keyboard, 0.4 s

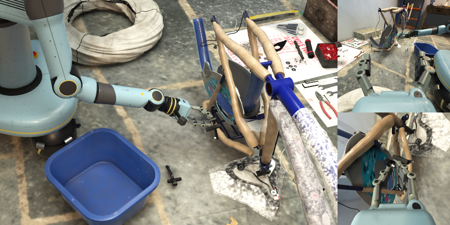R 211 1257 1234, 91 40 2, -37 86 -35, 10. L -182 1092 1875, 64 7 -76, -76 -7 -64, 104. Camera 1495, 3 70 71, 100 -5 0

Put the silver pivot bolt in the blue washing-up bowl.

R> a52 f19 w14 e3 l1 x1
